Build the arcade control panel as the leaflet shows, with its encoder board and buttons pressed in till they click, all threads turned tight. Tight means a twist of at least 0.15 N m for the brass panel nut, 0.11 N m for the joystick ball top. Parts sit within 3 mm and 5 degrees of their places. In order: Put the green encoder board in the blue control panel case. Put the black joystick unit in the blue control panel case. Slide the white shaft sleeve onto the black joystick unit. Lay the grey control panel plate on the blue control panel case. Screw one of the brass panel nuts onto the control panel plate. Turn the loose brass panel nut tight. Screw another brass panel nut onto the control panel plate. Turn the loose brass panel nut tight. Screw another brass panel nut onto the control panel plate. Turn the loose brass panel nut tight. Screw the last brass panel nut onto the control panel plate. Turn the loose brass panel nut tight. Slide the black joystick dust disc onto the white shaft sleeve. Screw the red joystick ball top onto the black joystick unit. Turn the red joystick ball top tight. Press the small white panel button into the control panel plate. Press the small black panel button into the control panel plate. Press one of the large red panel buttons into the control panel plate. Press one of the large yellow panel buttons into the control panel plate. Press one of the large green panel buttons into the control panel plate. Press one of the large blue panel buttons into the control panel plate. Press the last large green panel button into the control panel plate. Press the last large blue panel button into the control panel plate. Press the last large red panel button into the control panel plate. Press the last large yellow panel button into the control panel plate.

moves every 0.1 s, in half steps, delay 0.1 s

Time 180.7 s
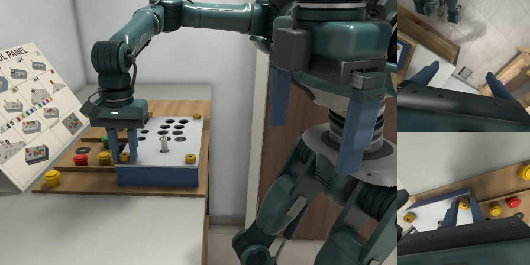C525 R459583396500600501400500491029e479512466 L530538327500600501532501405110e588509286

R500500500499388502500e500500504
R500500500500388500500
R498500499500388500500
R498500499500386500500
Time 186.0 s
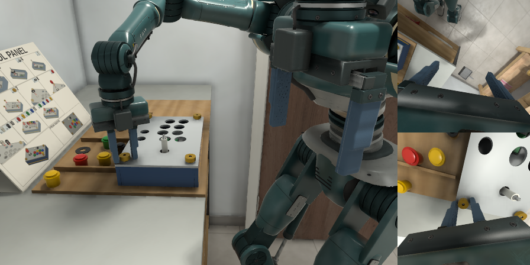C525 R459583396500600500581500558029e480506465 L530538327500600501532501405110e588509286

R500500500500386500500
R499500502500388500500e499504502
R499500502499388502500
R500500500499388502500
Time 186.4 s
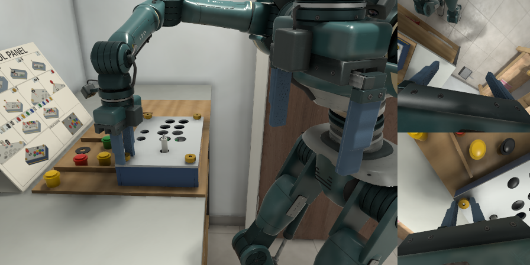C525 R459583396500600500511500599029e479507465 L530538327500600501532501405110e588509286

R500500500500388500500
R498500499500388500500
R500500500500386500500
R500500500500386500500
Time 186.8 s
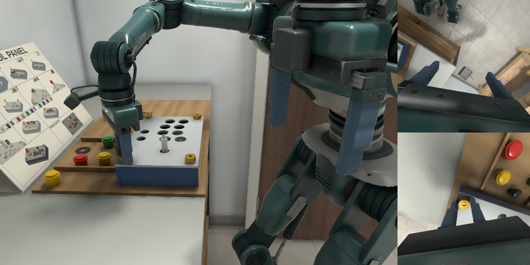C525 R459583396500600500434499575029e479510466 L530538327500600501532501405110e588509286

R500500500500388500500
R500500500500388500500e500502500
R500500500500388500500
R500500500500388500500
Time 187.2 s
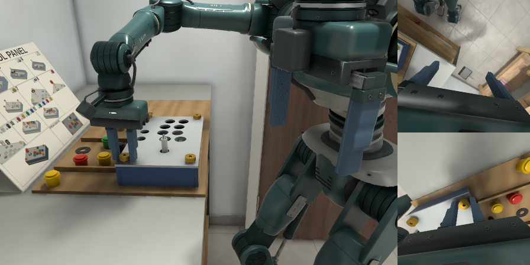C525 R459583396500600501400500500029e479511466 L530538327500600501532501405110e588509286

R500500500500388500500
R500500500498388499500
R500500500500388500500
R500500500499388502500e499500497
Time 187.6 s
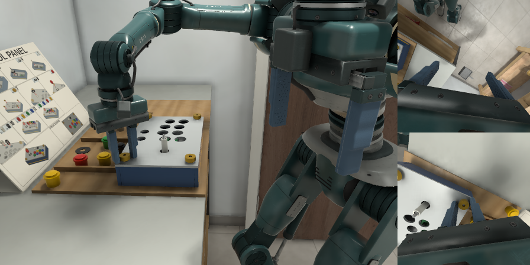C525 R459583396500600500433500426029e479513467 L530538327500600501532501405110e588509286

R500500500500388500500
R500500500500386500500
R500500500500388500500
R500500500500388500500
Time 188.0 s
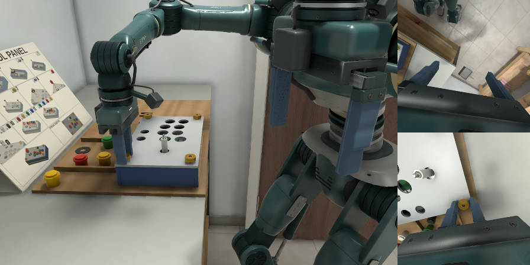C525 R459583396500600500510501400029e479514467 L530538327500600501532501405110e588509286

R500500500500388500500
R500500500500394500500e500500500
R500500500500434500500
R500500500500476500500
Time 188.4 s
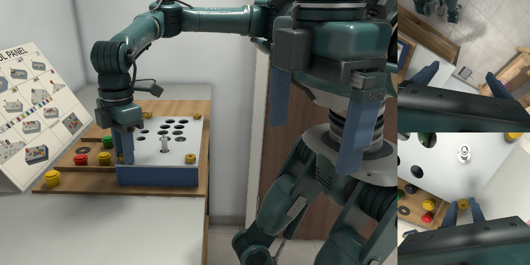C525 R459583396500600501577501436029e479514467 L530538327500600501532501405110e588509286

hold
hold
R500500500500502500484
hold
